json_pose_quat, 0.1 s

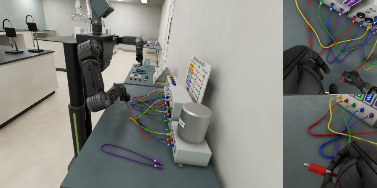R 249 17 67, -31 34 -89, 83 56 -8, 0, tips 14 31 91, 16 45 92, 5 38 53, -9 36 47, -18 35 43. L 327 246 366, -26 -91 -32, -43 -18 88, 11, tips 14 -23 91, 14 -56 92, 6 -37 62, -9 -33 55, -18 -33 50. Base. Camera 407 -1061 628, -2 91 -41, 99 6 9
{"right": {"position": [0.249, 0.017, 0.067], "rotation": [0.225, -0.465, -0.853, -0.075], "gripper": 0.000, "thumb": [0.014, 0.031, 0.091], "index": [0.016, 0.045, 0.092], "middle": [0.005, 0.038, 0.053], "ring": [-0.009, 0.036, 0.047], "little": [-0.018, 0.035, 0.043]}, "left": {"position": [0.327, 0.246, 0.366], "rotation": [0.584, 0.768, -0.261, 0.027], "gripper": 0.011, "thumb": [0.014, -0.023, 0.091], "index": [0.014, -0.056, 0.092], "middle": [0.006, -0.037, 0.062], "ring": [-0.009, -0.033, 0.055], "little": [-0.018, -0.033, 0.050]}, "base": [0.000, 0.000, 0.000]}

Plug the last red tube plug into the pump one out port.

{"right": {"position": [0.274, 0.053, 0.074], "rotation": [0.221, -0.555, -0.798, -0.081], "thumb": [0.016, 0.044, 0.083], "index": [0.019, 0.033, 0.084]}, "left": {"gripper": 0.012, "index": [0.014, -0.057, 0.092], "middle": [0.006, -0.036, 0.062], "ring": [-0.009, -0.034, 0.055]}}
